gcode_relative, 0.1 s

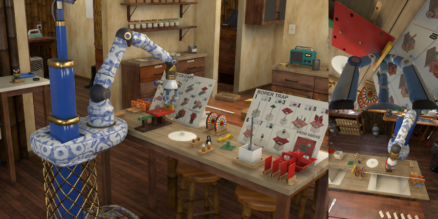R 487 -94 115, -8 -1 -100, 100 -1 -8, 9, tips 0 -18 147, 9 6 145, -7 6 146. Base. Camera -1135 -1701 751, 67 68 -28, 71 -70 1

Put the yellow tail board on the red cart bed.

G91 G1 X0.0 Y0.0 Z0.0 A0.0 B0.0 C0.0 S24.7
M100 (thumb) 0.0 -4.7 -0.5
M100 (index) 7.6 4.3 0.5
M100 (middle) -8.4 5.3 0.5
